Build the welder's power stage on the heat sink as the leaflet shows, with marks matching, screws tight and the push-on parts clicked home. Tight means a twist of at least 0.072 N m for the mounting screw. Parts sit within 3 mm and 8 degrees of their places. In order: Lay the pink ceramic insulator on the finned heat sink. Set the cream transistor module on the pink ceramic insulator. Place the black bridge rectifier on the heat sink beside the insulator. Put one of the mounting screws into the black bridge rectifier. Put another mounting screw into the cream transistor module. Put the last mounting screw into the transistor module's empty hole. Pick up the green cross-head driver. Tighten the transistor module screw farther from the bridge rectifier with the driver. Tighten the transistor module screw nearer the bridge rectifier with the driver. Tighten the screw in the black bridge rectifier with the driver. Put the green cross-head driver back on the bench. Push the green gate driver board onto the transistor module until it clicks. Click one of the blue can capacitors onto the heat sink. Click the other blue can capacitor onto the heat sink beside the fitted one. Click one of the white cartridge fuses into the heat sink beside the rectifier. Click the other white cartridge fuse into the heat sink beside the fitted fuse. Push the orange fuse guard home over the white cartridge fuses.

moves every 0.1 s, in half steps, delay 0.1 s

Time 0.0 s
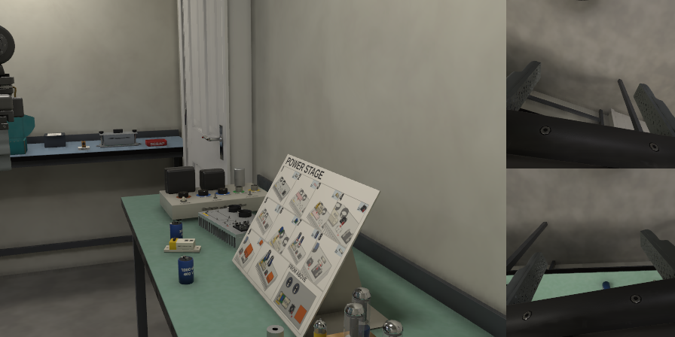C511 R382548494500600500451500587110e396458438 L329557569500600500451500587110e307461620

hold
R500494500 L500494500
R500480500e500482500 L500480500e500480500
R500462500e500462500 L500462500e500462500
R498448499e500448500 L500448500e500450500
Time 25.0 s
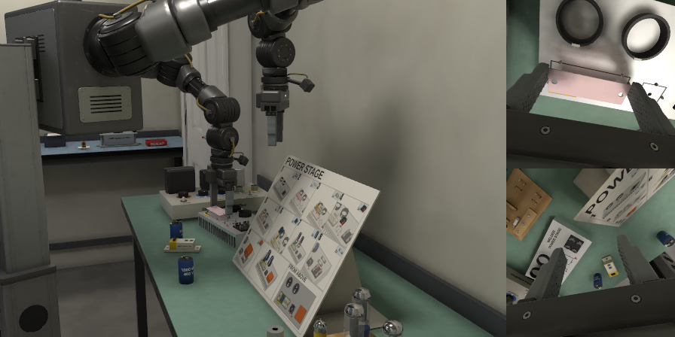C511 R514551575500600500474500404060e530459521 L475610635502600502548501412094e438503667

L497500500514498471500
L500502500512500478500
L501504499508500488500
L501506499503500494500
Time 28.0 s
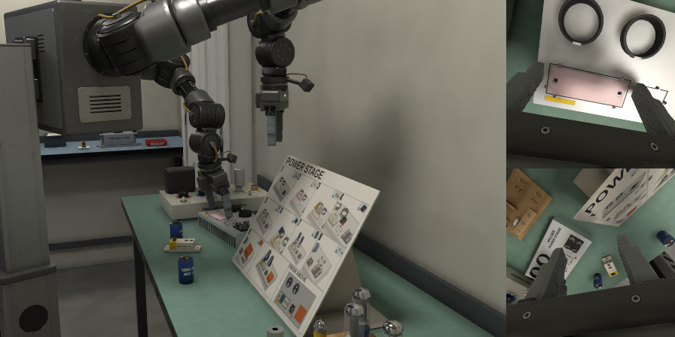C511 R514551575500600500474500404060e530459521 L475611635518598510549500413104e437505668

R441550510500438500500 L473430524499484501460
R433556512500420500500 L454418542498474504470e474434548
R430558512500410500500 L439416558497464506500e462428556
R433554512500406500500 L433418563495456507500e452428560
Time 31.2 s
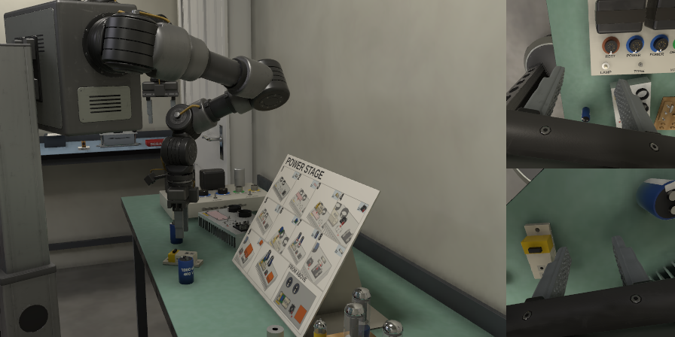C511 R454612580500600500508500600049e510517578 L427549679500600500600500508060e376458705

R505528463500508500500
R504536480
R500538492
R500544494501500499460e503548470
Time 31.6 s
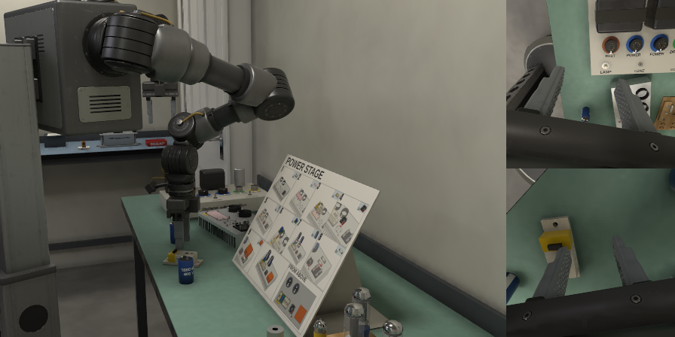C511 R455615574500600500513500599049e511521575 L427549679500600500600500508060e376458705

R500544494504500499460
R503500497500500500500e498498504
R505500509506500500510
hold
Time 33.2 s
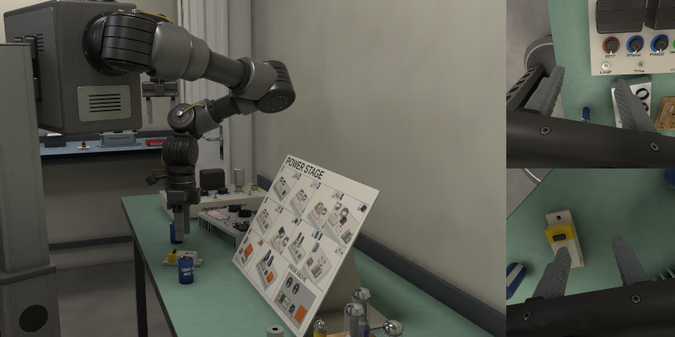C511 R455610572500600498513502599057e512516576 L427549679500600500600500508060e376458705

R505504449504506499500
R503502465
hold
hold
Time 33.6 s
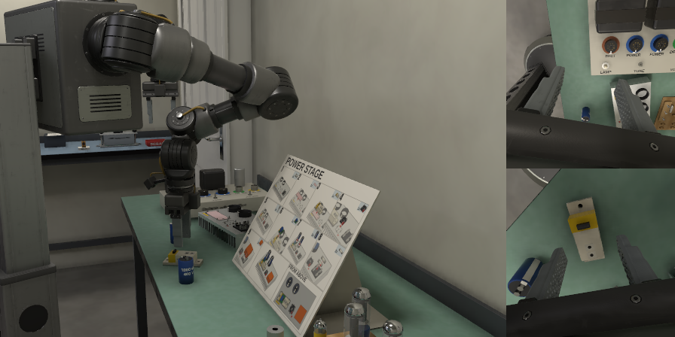C511 R456610563500600501516499599059e513520573 L427549679500600500600500508060e376458705

hold
hold
R500516500500500500490
R501530501
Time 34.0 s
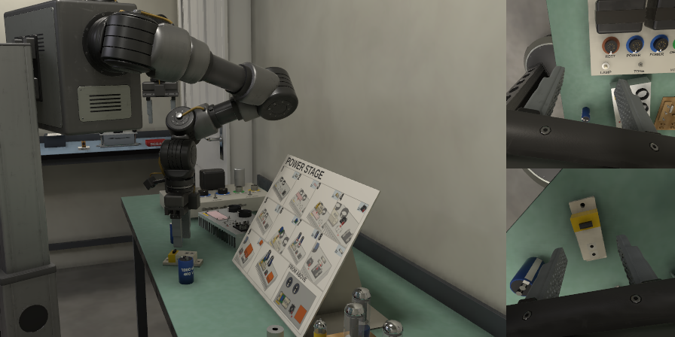C511 R456610563500600501516499599059e513521572 L427549679500600500600500508060e376458705

R501540501
R503538500
R500538500
R500532500
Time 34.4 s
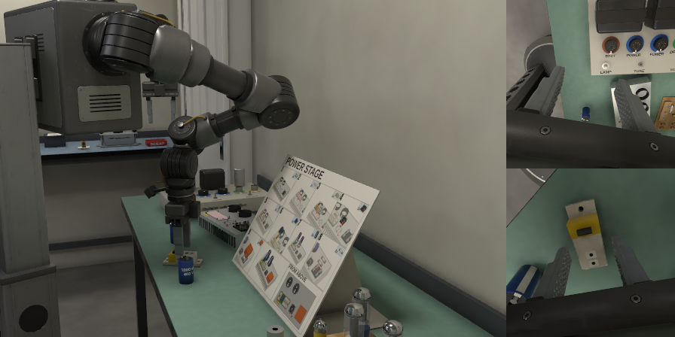C511 R456617563500600501516499599049e514527567 L427549679500600500600500508060e376458705

R500520500
R500508500501500499500
hold
R500500500500500500460
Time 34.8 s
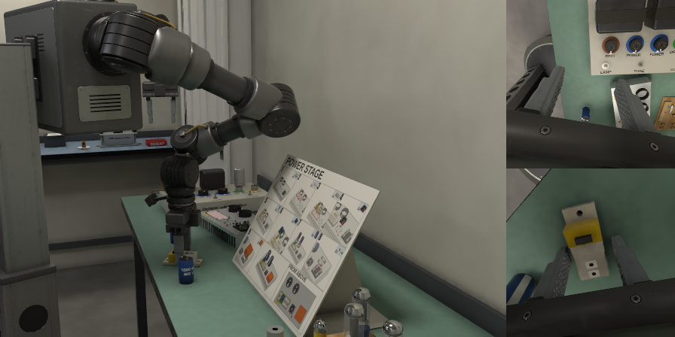C511 R456621563501600501516499599049e514530565 L427549679500600500600500508060e376458705

R499500499500500500460
R500500500500500500460
R500500500500500500466
hold
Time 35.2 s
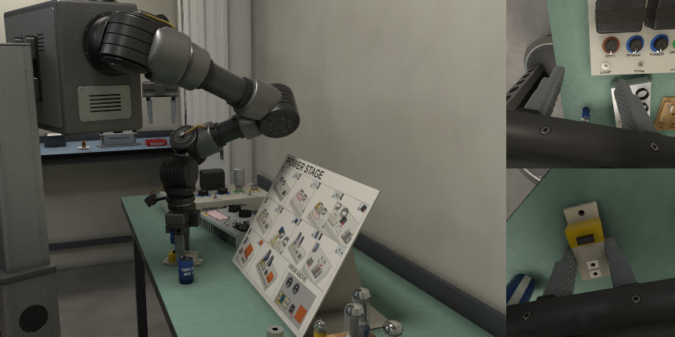C511 R456621563501600501516499599034e514530565 L427549679500600500600500508060e376458705

hold
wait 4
R499476501500502500500e496478522
R500450506500506500500e495452542
R505420520500514500500e493420558
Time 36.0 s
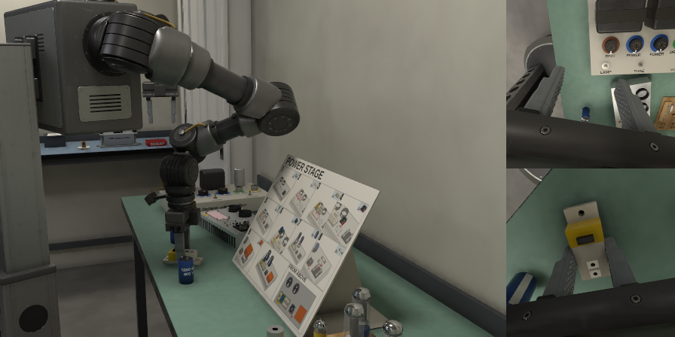C511 R456617563501600501518499598034e513526569 L427549679500600500600500508060e376458705

R508406539500524500500e496398558
R515410567500532500500e504390543
R521428589500536500500e506398524
R526452606500540500500e507422510
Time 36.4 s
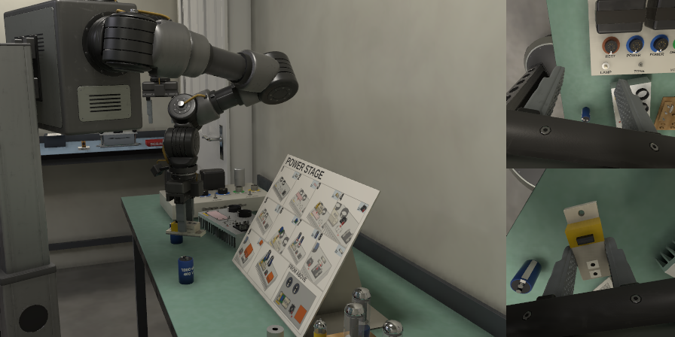C511 R459601575501600501536499593034e514506577 L427549679500600500600500508060e376458705

R527470613501542501500e503442506
R528486618501544501500e498464507
R529494619501544501500e494476511
R528498620501546501500
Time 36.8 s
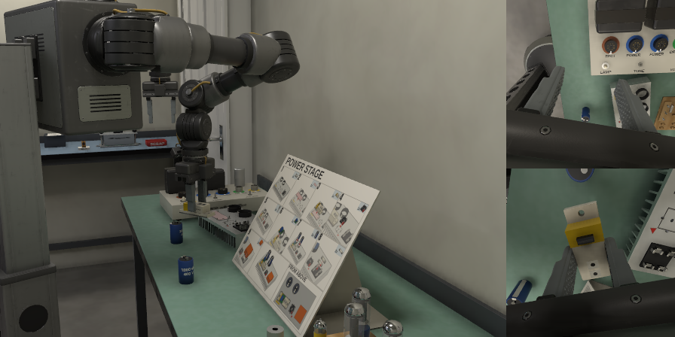C511 R463597594501600500558499581034e514499578 L427549679500600500600500508060e376458705

R529500619501544499500
R529504619501540499500
R530508616501536499500
R524516607503530500500
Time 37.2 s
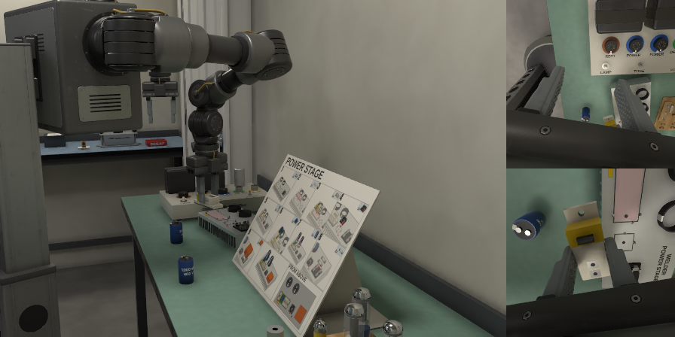C511 R470598620501600500581499559034e508498585 L427549679500600500600500508060e376458705

R521524589503524500500
R514534560501516499500
R508536530501508499500
R502528509
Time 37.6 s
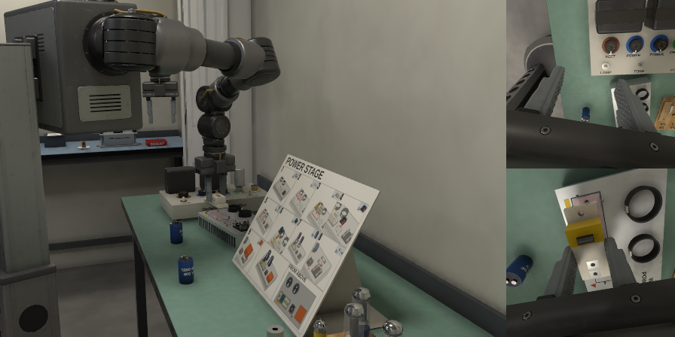C511 R473603633501600501587499549034e502503590 L427549679500600500600500508060e376458705

hold
hold
hold
hold
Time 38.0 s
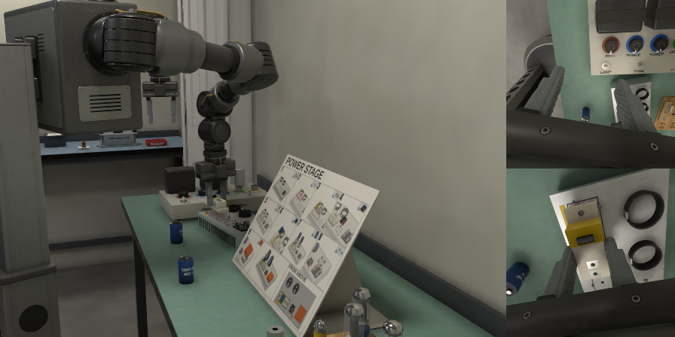C511 R473605633501600501587498549034e502504590 L427549679500600500600500508060e376458705

R501508499
R504518499
R503518497
R501512499
R500508500
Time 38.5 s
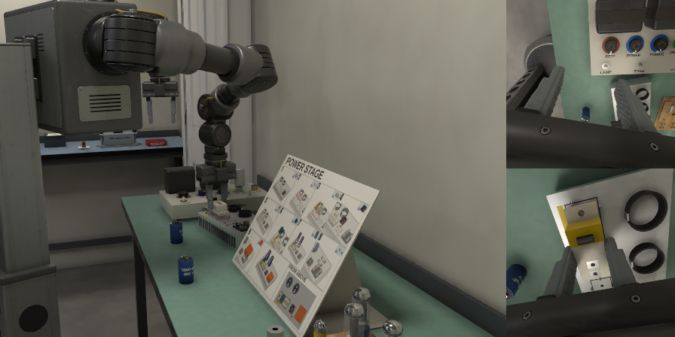C511 R473608633501600501587499549034e502506589 L427549679500600500600500508060e376458705

R500510500
R500508500
R501508499
R500504500
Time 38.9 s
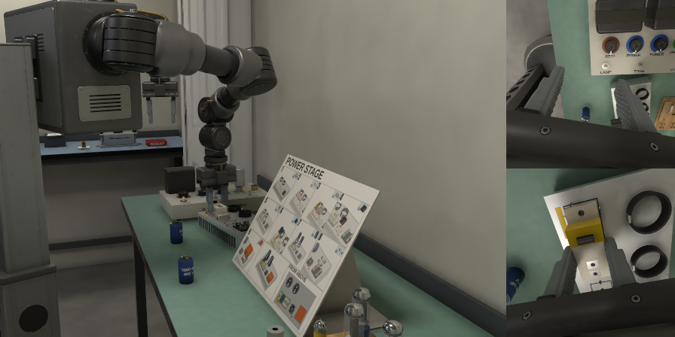C511 R473610633501600501587499549034e501508590 L427549679500600500600500508060e376458705

R500502500
hold
hold
R500502500501500501511
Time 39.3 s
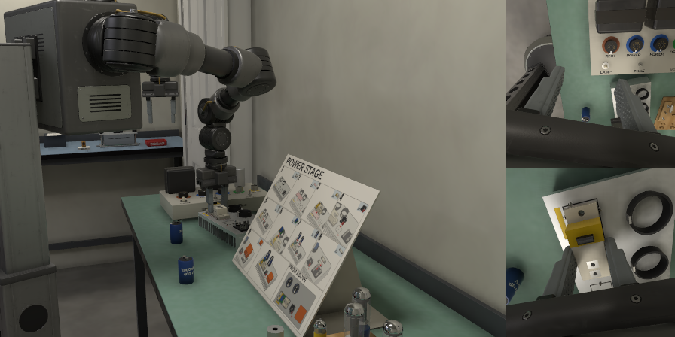C511 R473610633501600501587499549034e501508590 L427549679500600500600500508060e376458705

hold
hold
hold
hold
hold
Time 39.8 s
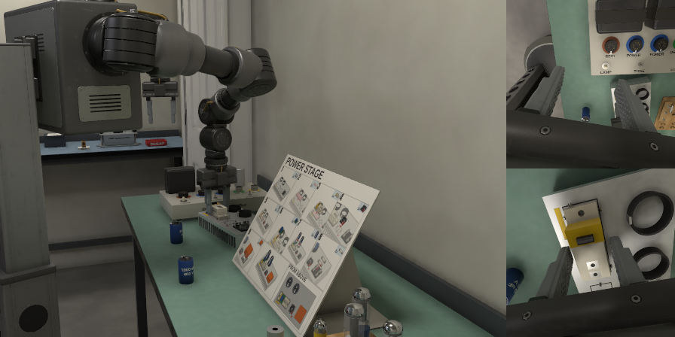C511 R473610633501600501587499549045e501508589 L427549679500600500600500508060e376458705

R500480500
R501460499500500500509
R509444495
R519446485
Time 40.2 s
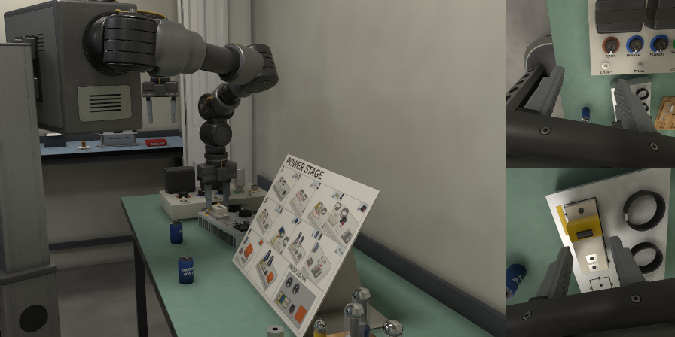C511 R474604633501600501587499549053e503504589 L427549679500600500600500508060e376458705

R545456473
R574474457
R595492444
R605504440500498500500
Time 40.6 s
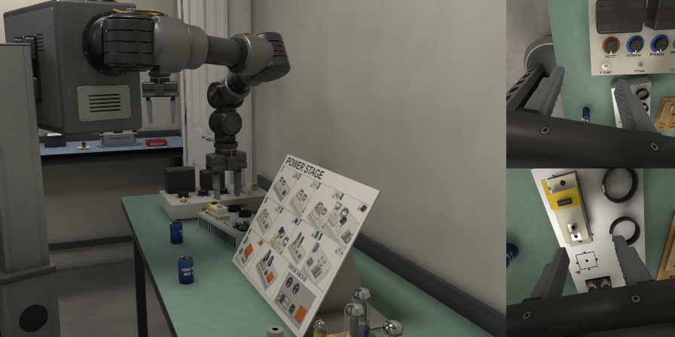C511 R483598628501600501587499549054e509499583 L427549679500600500600500508060e376458705

R604510439
R603514441500496500500e547492436
R601516441
R602516443
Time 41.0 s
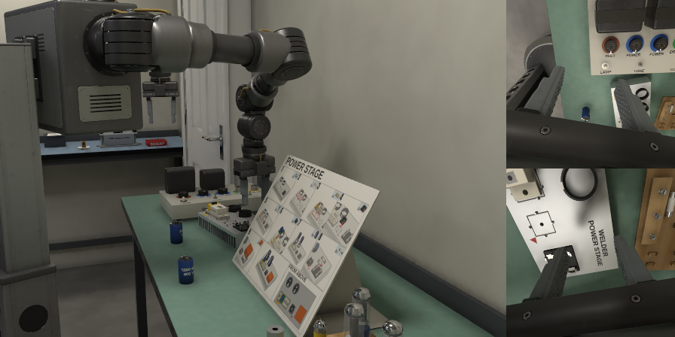C511 R506601615501600501586499551054e522497566 L427549679500600500600500508060e376458705

R602516440500498500500
R602518437
R601516436499498501500
R598516433497498500500
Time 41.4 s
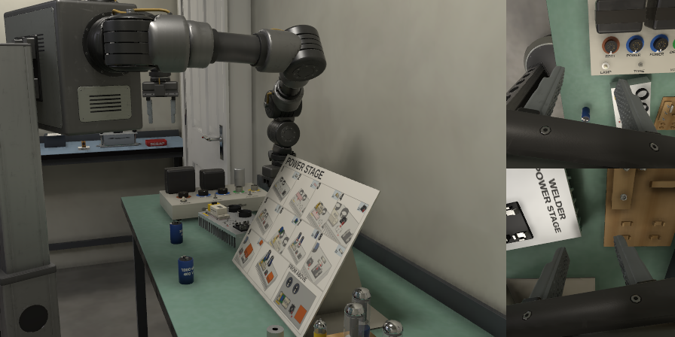C511 R526604603500600501586500552054e529497554 L427549679500600500600500508060e376458705

R596514430
R592514422499498499500
R579510415501498499500e521510422
R567510404500498500500e518510416
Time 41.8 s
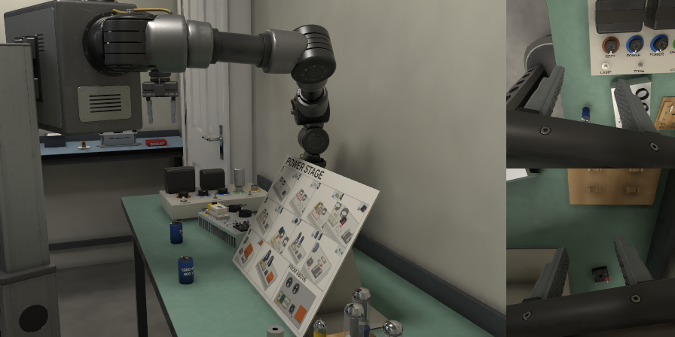C511 R543607589500600500585500553054e532498542 L427549679500600500600500508060e376458705

R549516405500498500500
R534524415
R518534446
R508538474
